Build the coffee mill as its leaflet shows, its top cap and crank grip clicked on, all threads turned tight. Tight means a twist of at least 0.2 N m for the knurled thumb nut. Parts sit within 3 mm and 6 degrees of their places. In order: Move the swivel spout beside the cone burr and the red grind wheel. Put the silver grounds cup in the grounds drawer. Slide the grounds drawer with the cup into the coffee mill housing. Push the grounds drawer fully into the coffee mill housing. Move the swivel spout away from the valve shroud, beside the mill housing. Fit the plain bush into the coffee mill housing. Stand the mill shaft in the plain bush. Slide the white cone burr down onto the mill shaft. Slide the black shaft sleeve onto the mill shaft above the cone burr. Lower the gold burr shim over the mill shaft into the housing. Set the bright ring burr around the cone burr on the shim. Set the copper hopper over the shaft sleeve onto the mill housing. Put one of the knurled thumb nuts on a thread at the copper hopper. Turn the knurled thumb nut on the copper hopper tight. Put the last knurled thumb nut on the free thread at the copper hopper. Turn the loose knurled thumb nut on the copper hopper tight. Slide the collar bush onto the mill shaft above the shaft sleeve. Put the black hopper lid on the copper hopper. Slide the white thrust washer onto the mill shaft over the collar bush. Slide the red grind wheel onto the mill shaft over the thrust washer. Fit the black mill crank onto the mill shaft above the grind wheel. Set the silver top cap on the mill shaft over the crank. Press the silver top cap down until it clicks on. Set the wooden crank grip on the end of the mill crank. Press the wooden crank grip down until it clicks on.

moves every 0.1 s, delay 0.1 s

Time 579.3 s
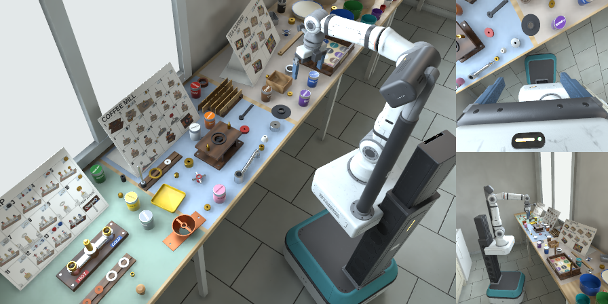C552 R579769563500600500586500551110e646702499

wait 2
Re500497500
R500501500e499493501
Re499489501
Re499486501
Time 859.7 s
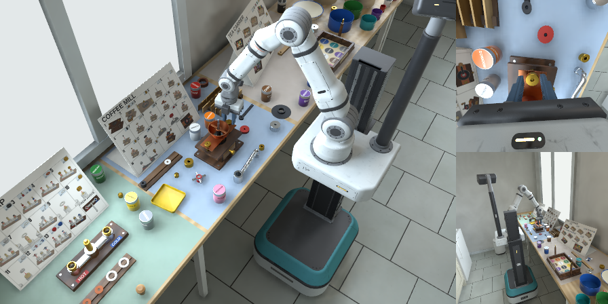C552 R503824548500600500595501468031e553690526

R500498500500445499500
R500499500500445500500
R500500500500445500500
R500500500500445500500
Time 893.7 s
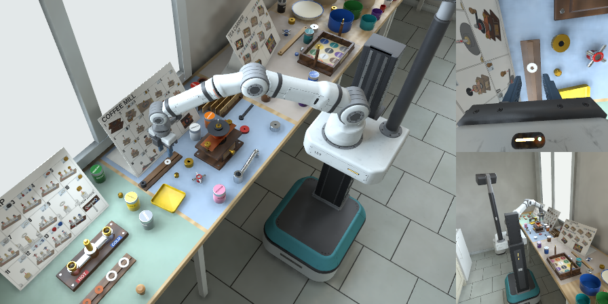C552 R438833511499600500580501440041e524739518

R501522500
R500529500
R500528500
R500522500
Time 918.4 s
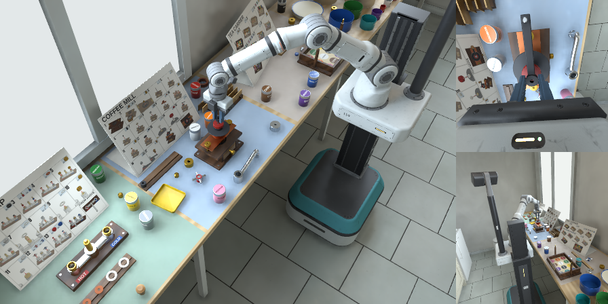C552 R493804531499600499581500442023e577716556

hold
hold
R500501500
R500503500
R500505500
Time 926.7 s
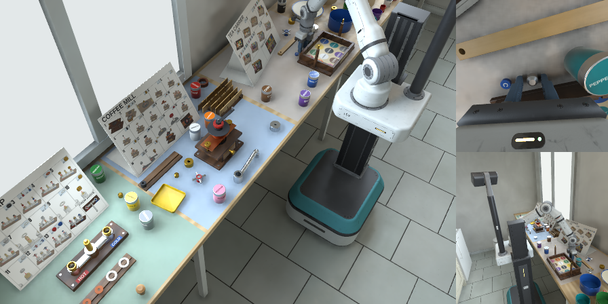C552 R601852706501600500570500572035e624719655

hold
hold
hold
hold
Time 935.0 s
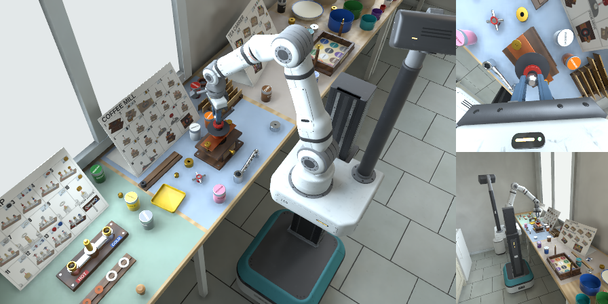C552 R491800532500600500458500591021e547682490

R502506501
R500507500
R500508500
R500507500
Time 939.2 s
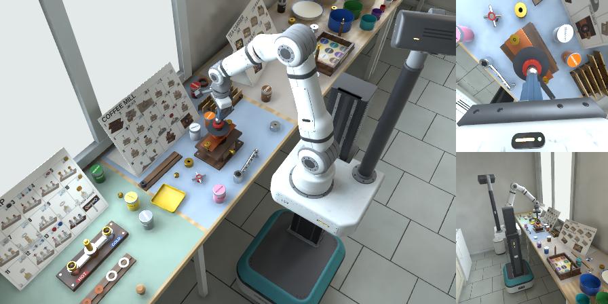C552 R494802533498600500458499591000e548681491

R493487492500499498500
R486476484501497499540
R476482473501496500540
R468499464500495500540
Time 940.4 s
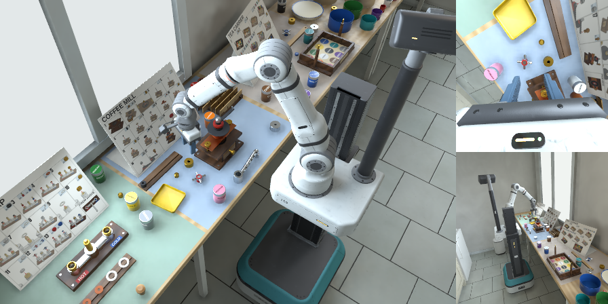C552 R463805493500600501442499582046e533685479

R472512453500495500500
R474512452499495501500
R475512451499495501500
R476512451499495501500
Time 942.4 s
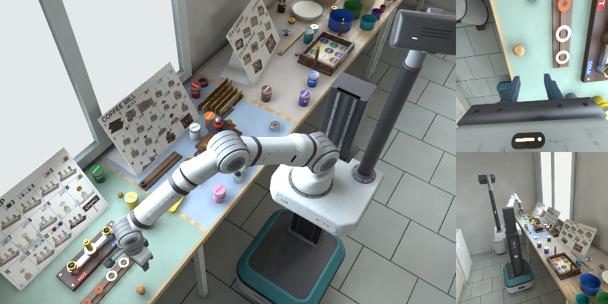C552 R429826386500600501421499561046e502723427

R498516466
R499515482499499500500
R499510495
hold
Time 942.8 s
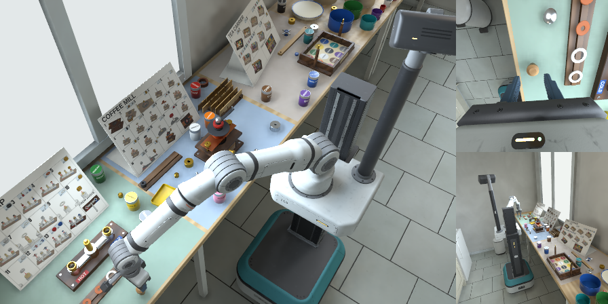C552 R429833373500600501419500558046e499735418

hold
hold
R500508502
R500517503
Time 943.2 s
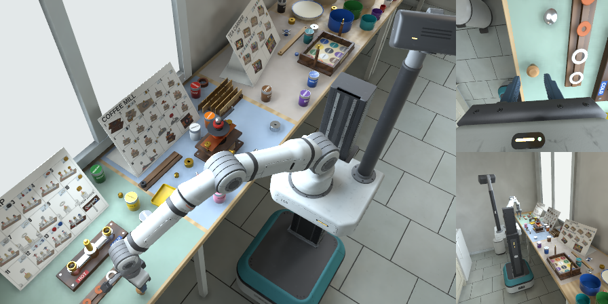C552 R428834373500600500419500558046e499736419

R501527503
R500530502
R501525501
R500516500
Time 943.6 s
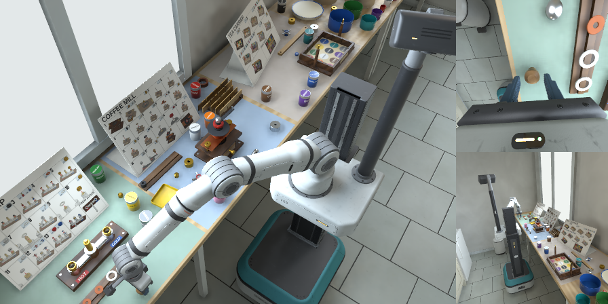C552 R429845374500600500419500559046e497741418

R500507500
hold
hold
R500499500500500501460
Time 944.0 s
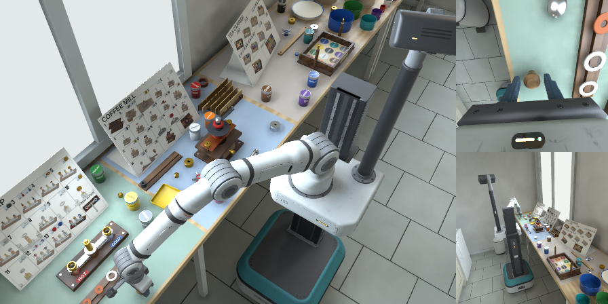C552 R429847374500600500419500558046e497743418

R500500500500500501460
R500500500500500500460
R501500500500500499465
hold
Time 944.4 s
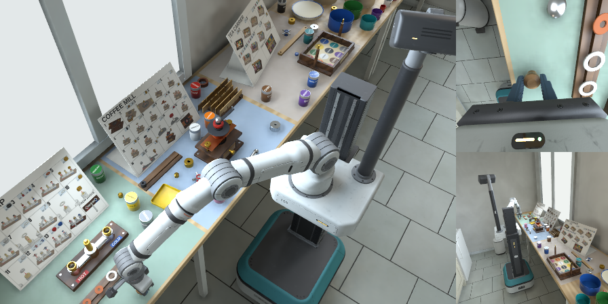C552 R429847374499600500419499558030e497743417

hold
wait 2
R500491500
R500481501
R500464503
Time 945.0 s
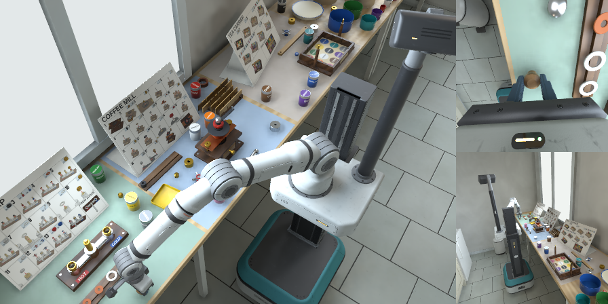C552 R429846374500600500419500558030e497742418

R501453508
R501449518
R502454531
R502465544
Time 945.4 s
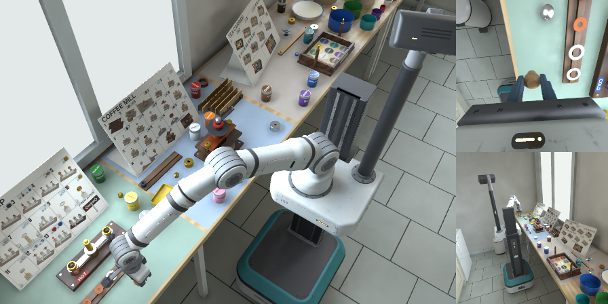C552 R429827379499600500419499558030e501726424

R502475551
R502482555
R503484556
R504485557
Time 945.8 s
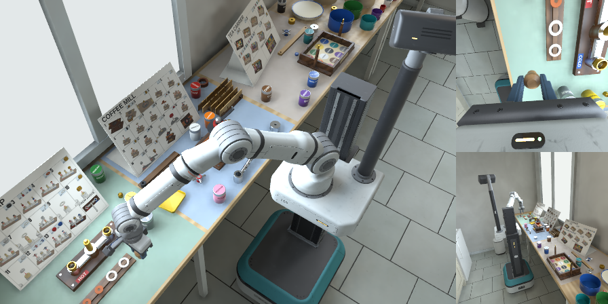C552 R430816400500600500419500559030e505713436

R506486557
R507486556
R509486556
R511485556
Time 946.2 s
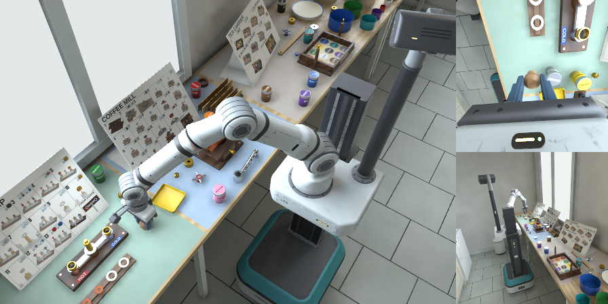C552 R432811423500600500419500558030e509704448

R513485555
R515486554
R517486554501499500500
R518486554
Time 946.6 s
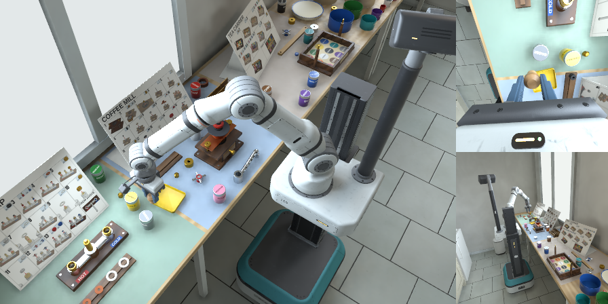C552 R437806443499600500419500558030e514698457

R519486554
R521487553
R522487552
R524487551
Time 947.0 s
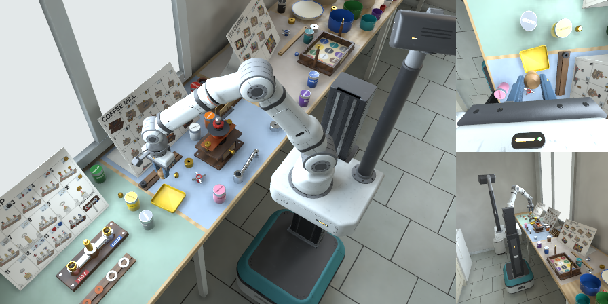C552 R445800468499600500418499558030e524690469

R525488551
R527489551
R528489550
R530489549
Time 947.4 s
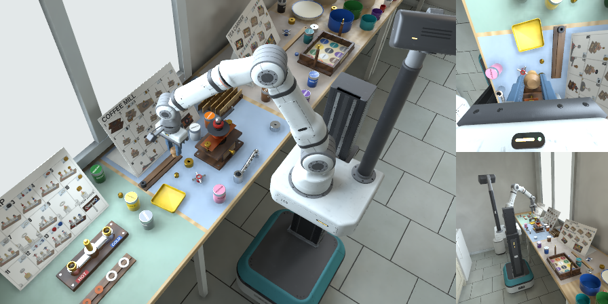C552 R456795490499600500418499558030e534685477

R531490548
R532491548
R533492547
R535493546
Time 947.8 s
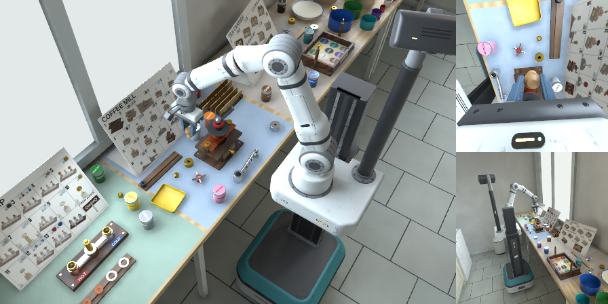C552 R467791507499600500418499558030e540682481

R536493545
R538494544
R539494543
R540495541
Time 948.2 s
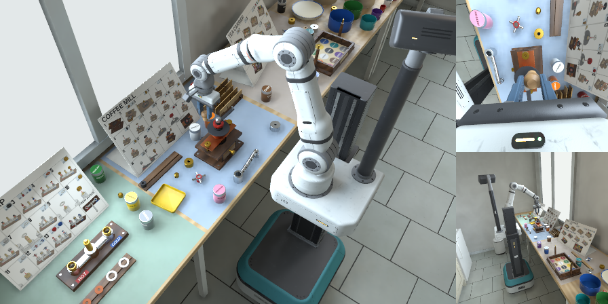C552 R481788526499600500418499558030e549680485

R541498540
R538509536
R532521530
R519526518
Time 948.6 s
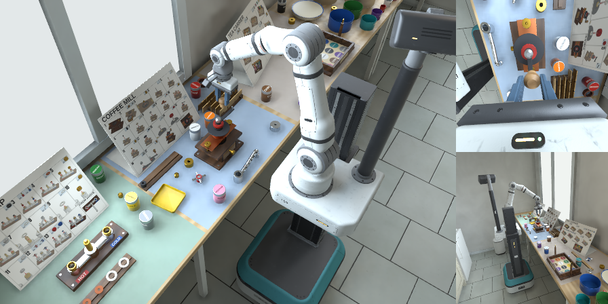C552 R498788542499600500418499558030e555679490

R508522508
R501512501
R500504500
hold
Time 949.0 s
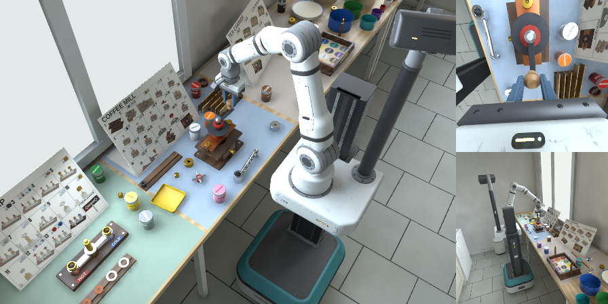C552 R503797547500600500418500558030e553681494

R500500500
R500500500
R502501504498500501500
R505501508497500502500
R507502512496500503500
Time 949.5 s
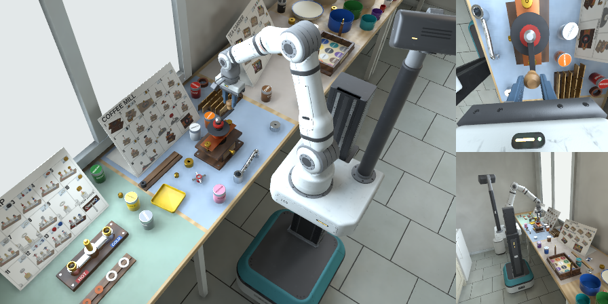C552 R503797548499600499418500558030e553681496

R507503512496500503500
R505505507
R502506503499500500500
R499506500
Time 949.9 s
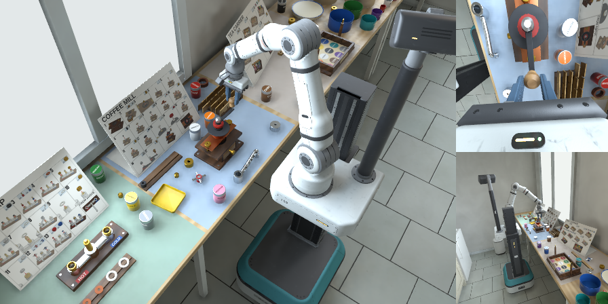C552 R506799552496600495418500558030e553682499

R498504501
R500502500
R502501498
R502501498
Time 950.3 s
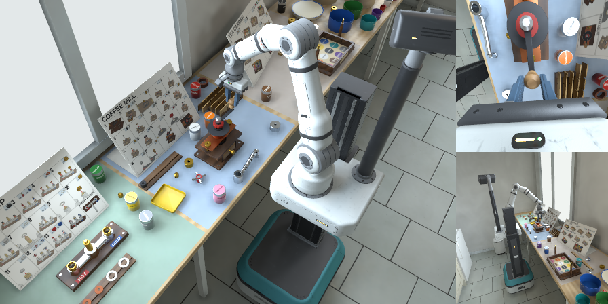C552 R505801552496600494418500558030e552683500

hold
R499502501
R499504500
R499505500
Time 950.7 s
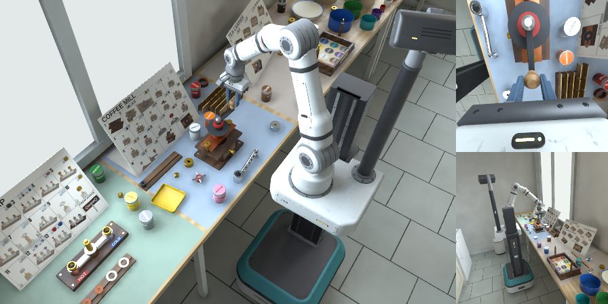C552 R506801552496600494418500558030e553683500

R499505500
hold
R500501499
hold
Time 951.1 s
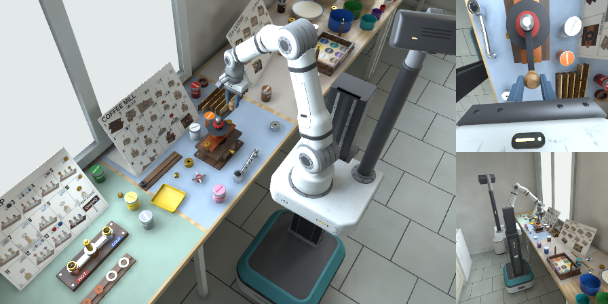C552 R506803552496600494418500558030e552684501

R500500500
R500500500500500500516
hold
hold
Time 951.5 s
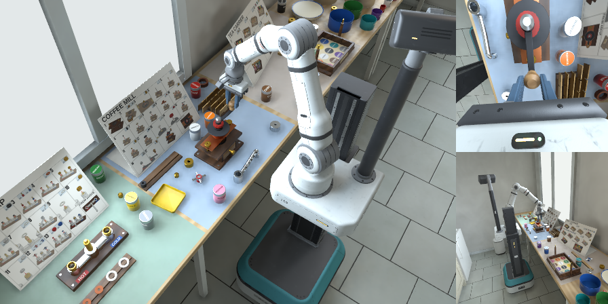C552 R506803552496600494418500558032e552684501

R500500500
hold
hold
R500499500500500500540
R500492500500500500540
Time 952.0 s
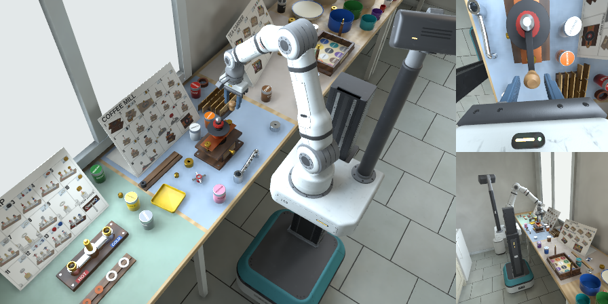C552 R506803552496600494418500558046e552684501

R500486500500501500536
R499485499500504500500
R498489498500509500500
R497494497500514499500
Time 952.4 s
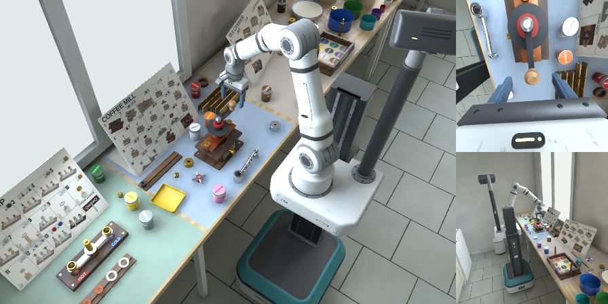C552 R505798552496600495421500561087e554682498

R497497496501518499500
R497499496501519499500
R497500496500519500500
R497500496500519500500
